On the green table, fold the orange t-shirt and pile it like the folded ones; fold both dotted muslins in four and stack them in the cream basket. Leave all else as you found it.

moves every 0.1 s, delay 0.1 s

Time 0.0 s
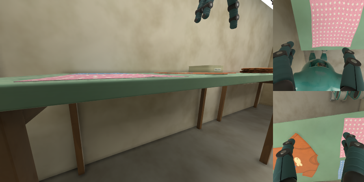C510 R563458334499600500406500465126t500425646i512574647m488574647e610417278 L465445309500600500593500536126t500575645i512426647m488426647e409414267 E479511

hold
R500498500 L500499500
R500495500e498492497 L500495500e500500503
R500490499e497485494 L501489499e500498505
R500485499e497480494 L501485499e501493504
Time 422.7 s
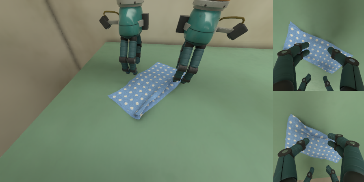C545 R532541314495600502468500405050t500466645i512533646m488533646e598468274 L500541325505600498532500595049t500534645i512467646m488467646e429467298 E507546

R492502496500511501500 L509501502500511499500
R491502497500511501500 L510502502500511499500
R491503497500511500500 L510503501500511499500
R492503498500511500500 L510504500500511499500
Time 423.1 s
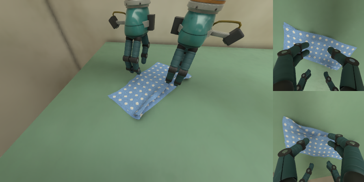C545 R529541313494600503455500411050t500466645i512533646m488533646e596469274 L503541326506600497545500589049t500534645i512467646m488467646e432468299 E507546

R493504498501510501500 L509504499500510499500
R493504499501509501500 L509504499500509499500
R493505500500509501500 L508504498500509500500
R494505501500508500500 L506505498499508500500
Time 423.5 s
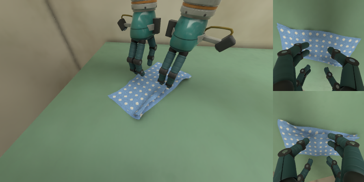C545 R525543312494600504440500420050t500466645i512533646m488533646e594471275 L508543325506600496560500580049t500534645i512467646m488467646e437470299 E507546

R496505501501506500500 L505505499499506499500
R497504500501504500500 L504505499500504499500
R498504500500503500500 L502505499
R499504500 L501505499500501500500
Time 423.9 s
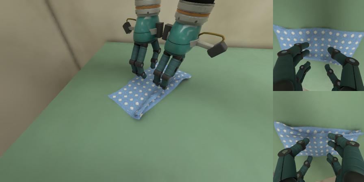C545 R523545312494600506435500424050t500466645i512533646m488533646e593472276 L509545325507600495565500576049t500534645i512467646m488467646e439472299 E507546

R500503500 L500503500500501500500
hold
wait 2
R500503500 L500502500
R500505500 L500504500
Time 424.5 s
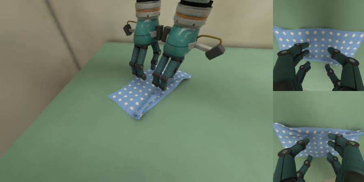C545 R523546312494600505434500425050t500466645i512533646m488533646e592473276 L509546325507600495566500575049t500534645i512467646m488467646e439472299 E507546

R500506500 L500506500
R500506500 L500507500
R500507500 L500507500
R500507500 L500507500
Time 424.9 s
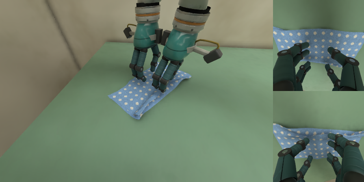C545 R523548312494600505434500425050t500466645i512533646m488533646e592474276 L509548325506600494566500575049t500534645i512467646m488467646e439473298 E507546

R500507500 L500507500
R500506500 L500506500
R500506500 L500505500
R500505500 L500505500
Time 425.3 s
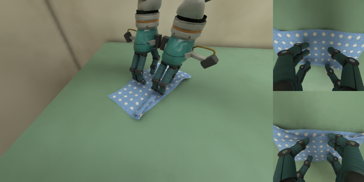C545 R523551312494600505434500425050t500466645i512533646m488533646e592476276 L509552325507600494566500575049t500534645i512467646m488467646e440475298 E507546

R500504500 L500505500
R500504500 L500504500
R500503500
R500502500 L500502500
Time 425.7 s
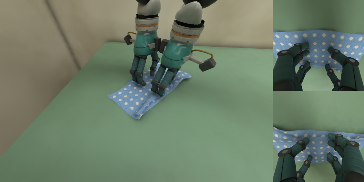C545 R523554312494600505434500425050t500466645i512533646m488533646e591477275 L509553325507600494566500575049t500534645i512467646m488467646e440476298 E507546

R500501500
hold
hold
R500501500t500505500i500495500m500495500 L500501500t500495500i500504500m500505500
R500502500 L500502500
